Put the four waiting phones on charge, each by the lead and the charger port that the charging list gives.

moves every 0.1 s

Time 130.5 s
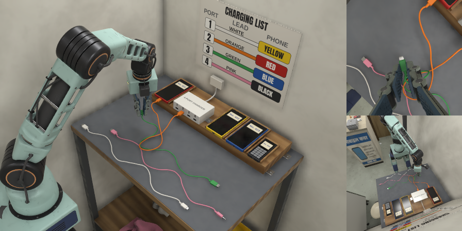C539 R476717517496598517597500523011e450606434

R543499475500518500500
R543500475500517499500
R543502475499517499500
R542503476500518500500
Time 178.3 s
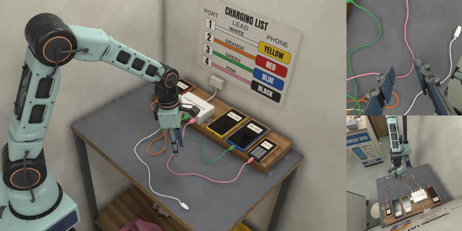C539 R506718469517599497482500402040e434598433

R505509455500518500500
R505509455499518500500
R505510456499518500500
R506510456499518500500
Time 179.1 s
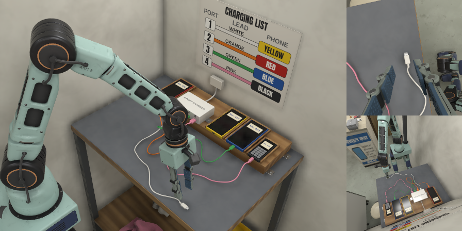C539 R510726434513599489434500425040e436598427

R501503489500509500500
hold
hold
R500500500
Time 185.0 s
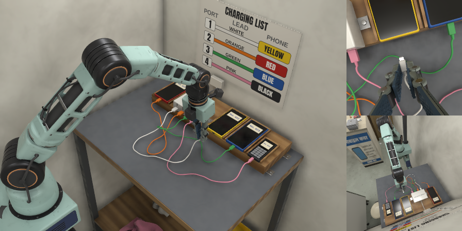C539 R528728497512599512571500429011e462615436

R517505509
R513503508
R510502508
R508501507
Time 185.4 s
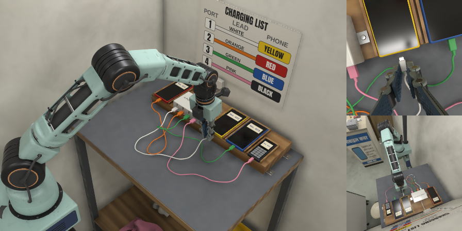C539 R534729500512598512571500429011e466620439

R506500506
R505500505
R505500505
R507500507
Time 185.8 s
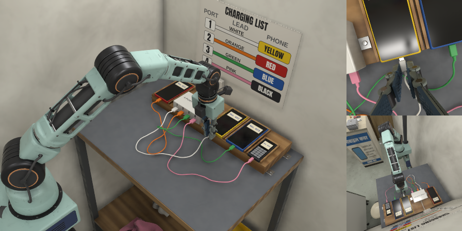C539 R535729502512599512571500429011e468622441

R509500509
R508501508
hold
hold
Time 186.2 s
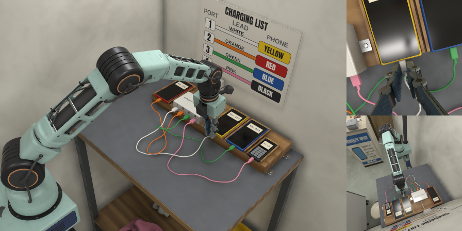C539 R536729503511599511571500429011e469624442

R503501503
R500501500502500499510
R500501500501500499505
hold
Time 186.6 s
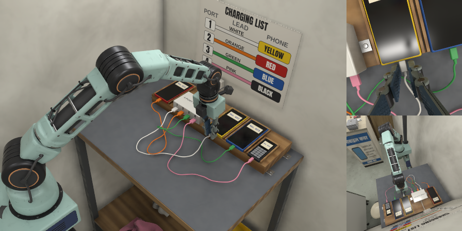C539 R536730503512599512571500429017e468623441

hold
R500498500
R499491499
R498482499
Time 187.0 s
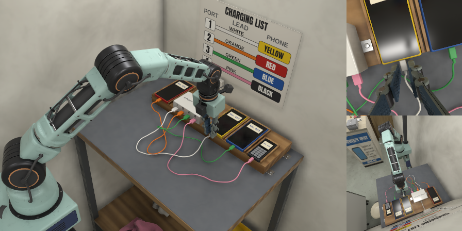C539 R536727502513598512571500429016e467622441

R496476497
R495474494500500500540
R490469489500500501540e486483485
R484464484500500501540
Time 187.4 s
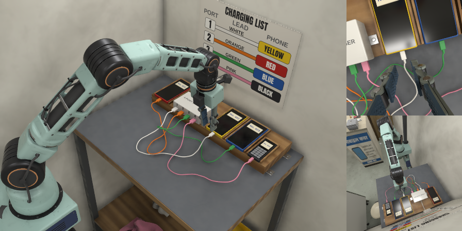C539 R533716500513598512571500429029e462616437

R479464479500500500540
R477468477500500500540
R475471475500500501540
R474474474500500501540
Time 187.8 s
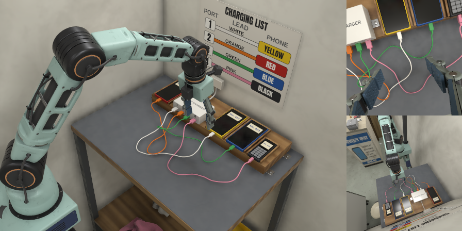C539 R522700489513598513571500429092e449605429

R476478475499500501540
R479483479499500501539
R485489485
R489492489
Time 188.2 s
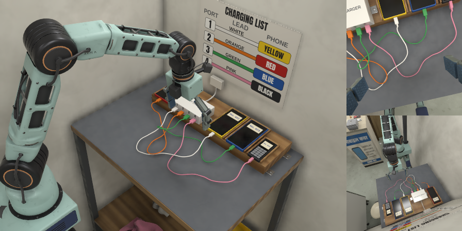C539 R513693480513598512571500429138e436598425

hold
R499499499
hold
hold
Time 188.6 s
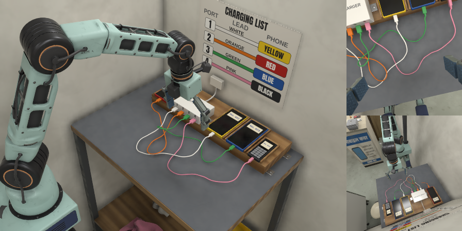C539 R513692480512598512571500429138e434597425

hold
hold
hold
hold
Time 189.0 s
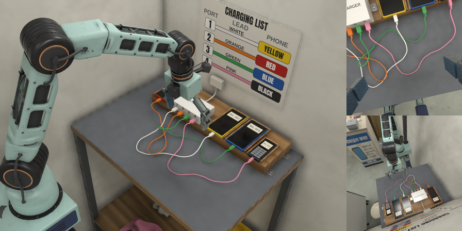C539 R513692479512599512571500429138e434597425

hold
hold
hold
hold
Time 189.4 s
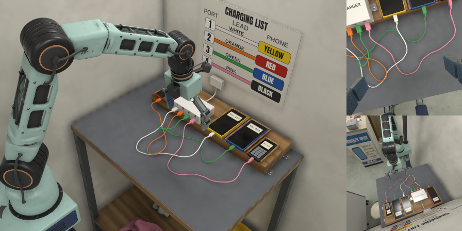C539 R513692479512599512571500429138e434597425

hold
hold
hold
hold
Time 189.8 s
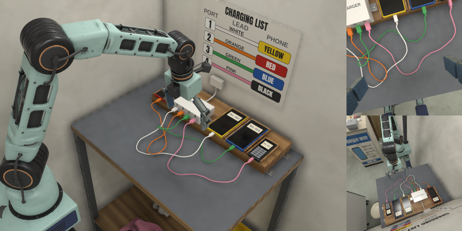C539 R513692479512599512571500429138e434597425

done
